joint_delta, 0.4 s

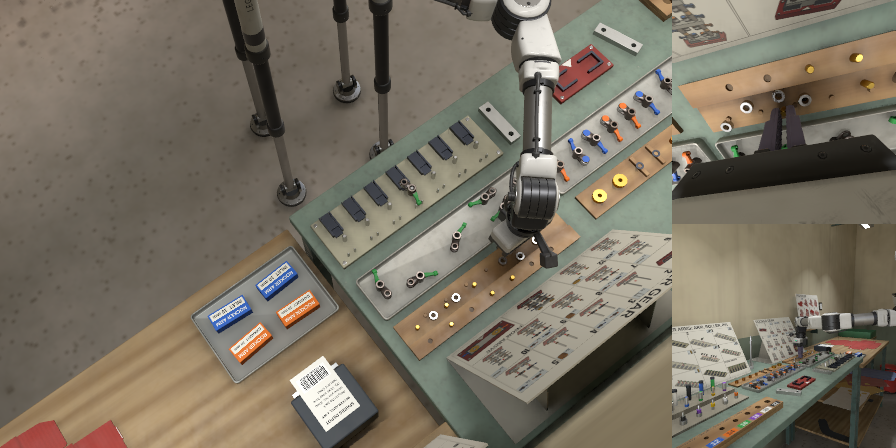R joints -53 85 93 82 -86 -87 -43, 812 116 880, -1 0 -100, 22 -97 0, 8. Torso joints 679. Base. Camera 1161 -326 2236, -36 10 -93, 40 92 -5

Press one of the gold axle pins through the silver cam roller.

R498508491506494490497492 B500500500
